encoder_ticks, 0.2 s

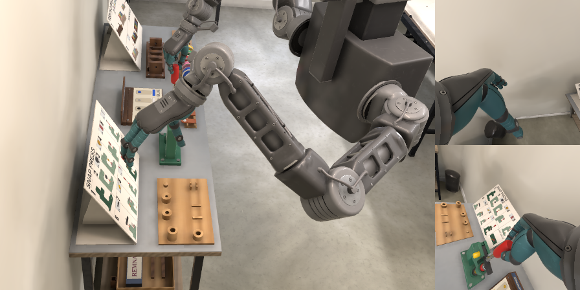R joints 20 132 -64 128 -2 13 93, 310 -493 369, 0 0 -100, 94 34 0, 11, tips 13 29 124, 16 65 125, 7 45 63, -10 43 56. L joints 83 28 -48 87 51 -102 40, 633 160 642, 0 0 -100, -100 0 0, 96, tips 15 12 123, 21 -106 124, 4 -106 125, -13 -107 122. Torso joints 547. Base. Camera 911 862 1319, -39 -65 -65, -90 42 12
2272,3548,1316,3505,2030,2200,3106,11,13,29,124,16,65,125,7,45,63,-10,43,56,2997,2370,1498,3039,2626,889,2507,96,15,12,123,21,-106,124,4,-106,125,-13,-107,122,547,0,0,2048

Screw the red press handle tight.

2275,3555,1310,3520,2042,2167,3117,0,22,61,111,20,34,112,7,45,63,-10,43,56,2997,2369,1498,3039,2626,889,2508,96,15,12,123,21,-106,124,4,-106,125,-13,-107,122,546,0,0,2048
